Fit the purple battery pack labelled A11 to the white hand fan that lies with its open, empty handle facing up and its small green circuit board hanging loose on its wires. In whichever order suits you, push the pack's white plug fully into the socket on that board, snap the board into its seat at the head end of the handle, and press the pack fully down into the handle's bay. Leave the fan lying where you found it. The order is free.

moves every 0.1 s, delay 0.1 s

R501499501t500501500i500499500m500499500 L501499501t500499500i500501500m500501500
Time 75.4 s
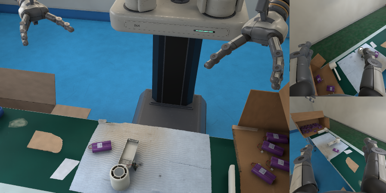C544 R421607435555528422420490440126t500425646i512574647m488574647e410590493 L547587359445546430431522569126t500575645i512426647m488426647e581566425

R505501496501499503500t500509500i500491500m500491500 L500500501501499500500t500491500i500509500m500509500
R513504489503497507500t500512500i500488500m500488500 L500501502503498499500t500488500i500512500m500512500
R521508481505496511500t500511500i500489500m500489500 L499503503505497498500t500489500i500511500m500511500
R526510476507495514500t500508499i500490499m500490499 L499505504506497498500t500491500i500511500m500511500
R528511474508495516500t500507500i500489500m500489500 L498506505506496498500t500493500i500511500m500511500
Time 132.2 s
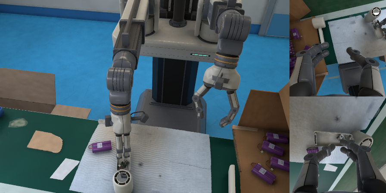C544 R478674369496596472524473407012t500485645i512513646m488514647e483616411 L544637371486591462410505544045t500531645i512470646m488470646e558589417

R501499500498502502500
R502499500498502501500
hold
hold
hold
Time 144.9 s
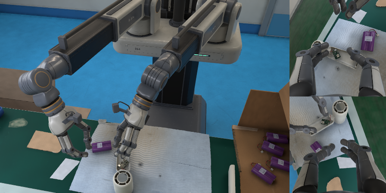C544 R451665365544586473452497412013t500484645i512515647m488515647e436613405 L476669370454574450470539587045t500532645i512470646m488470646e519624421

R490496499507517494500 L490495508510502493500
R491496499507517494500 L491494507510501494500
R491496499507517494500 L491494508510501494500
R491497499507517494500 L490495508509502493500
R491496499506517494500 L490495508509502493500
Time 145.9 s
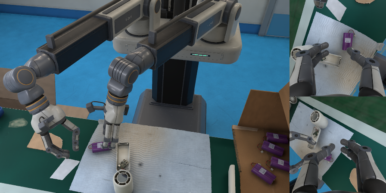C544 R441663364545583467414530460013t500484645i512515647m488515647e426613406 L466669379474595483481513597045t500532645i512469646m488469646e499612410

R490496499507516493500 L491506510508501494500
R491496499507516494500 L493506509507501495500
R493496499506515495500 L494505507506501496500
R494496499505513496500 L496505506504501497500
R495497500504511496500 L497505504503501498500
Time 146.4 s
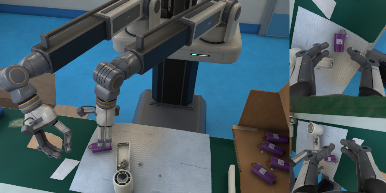C544 R436662363544582464411544490013t500484645i512515647m488515647e422613406 L461673384483598495484502599045t500532645i512469646m488469646e489613406

R496497500503508497500 L499506503
R498498501502505498500 L500505502
R499498501 L501502501
R500498501500501500500
hold
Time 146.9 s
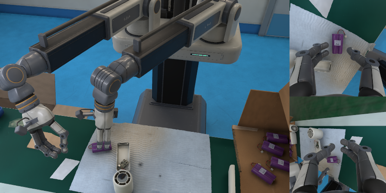C544 R434662362543582463412547502013t500484645i512515647m488515647e421612407 L461675385484599497484500599045t500532645i512469646m488469646e487616405

R501498501500500500500
hold
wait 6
L500507501500499500500
L498516501
L497519502500499500500
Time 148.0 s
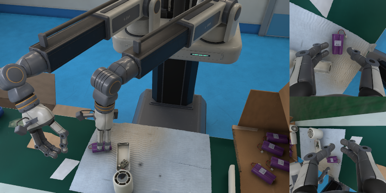C544 R434662362543582463412548502013t500484645i512515647m488515647e421612407 L461678385484599497484500599045t500532645i512469646m488469646e487617405

L498516501500499500500
L499511501
L499507501
L500503501
hold
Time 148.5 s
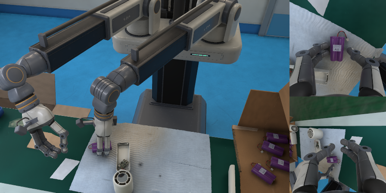C544 R434662362543582463412548502013t500484645i512515647m488515647e421612407 L460685385485599497483500599045t500532645i512469646m488469646e486624405

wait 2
L501499500t500495500i500504500m500504500
L501499499
Li500504500m500504500
Lt500495500i500504500m500504500
Lt500495500i500504500m500504500
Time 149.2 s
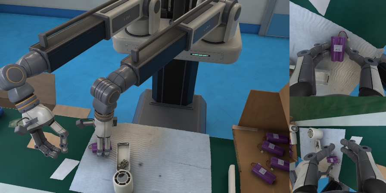C544 R434662362543582463412548502013t500484645i512515647m488515647e421612407 L460685384485599497483500599038t500528645i512473646m488472646e486624404

Li500504500m500504500
Lt500501500i500499500m500504500
Lt500499500i500501500m500500501
Lt500494498i500504499m500503499
Lt500488496i500508498m500507498
Lt500486495i500510497m500510497
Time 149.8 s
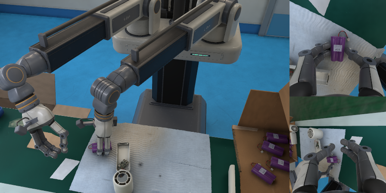C544 R434662362543582463412548502013t500484645i512515647m488515647e421612407 L460685384485599497483500599033t500525646i512475646m488474647e486624405

Lt500487496
hold
L500497500
L500495500i500510498
L501493501
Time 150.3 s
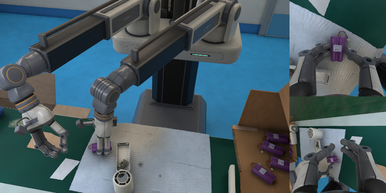C544 R434662362543582463412548502013t500484645i512515647m488515647e421612407 L460685384485599497483500599031t500523645i512476646m488475646e486624404

L501491501
L501489501
L501488500
L501486501
L501485501
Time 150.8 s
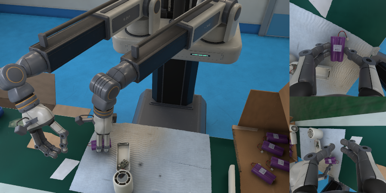C544 R434662362543582463412548502013t500484645i512515647m488515647e421612407 L460681384485599497483500599031t500523645i512476647m488475646e486621404

L500490501
hold
hold
L501498501
hold
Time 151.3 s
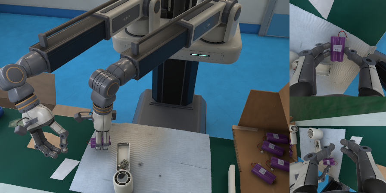C544 R434662362543582463412548502013t500484645i512515647m488515647e421612407 L460678384485599497483500599031t500523645i512476647m488475646e486618404

hold
R503498503504504499500 L501486500
R504497506508507497500 L502475500499500500500
R506496509511510496500 L505475500494501502500
R506496510513511496500 L508483500488503505500
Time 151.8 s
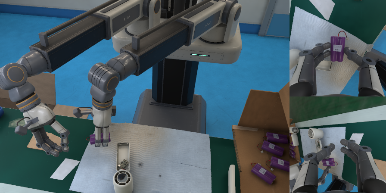C544 R435661364543583466414550512013t500484645i512515647m488515647e422611406 L460672384484599496483501599031t500523645i512476647m488475646e486614405

R507496510515512495500 L511488500485503506500
R506496510515512495500 L513490499484503507500
R506497510514512495500 L512492499484503507500
R507496510514512495500 L512493499484504506500
R507496511514512495500 L512493499484504506500
